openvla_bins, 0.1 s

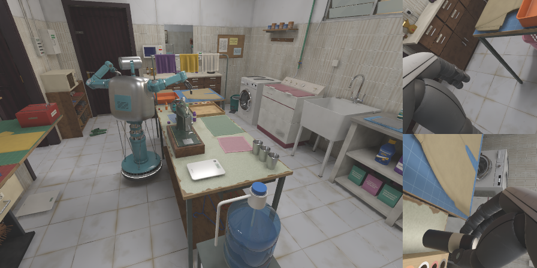R -134 -563 2336, 59 79 16, 35 -43 84, 20, tips 15 28 124, 21 63 125, 4 63 125. L -998 -648 2278, -1 89 46, -27 44 -86, 96, tips 15 12 123, 21 -106 124, 4 -106 125. Base. Camera 1576, 1 -89 -46

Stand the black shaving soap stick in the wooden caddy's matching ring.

128 128 128 128 128 128 13 128 128 128 128 128 128 128 128 128 128 128 128 128 128 128 255 128 128 128 128 128 128 128 128 128 141 129 128
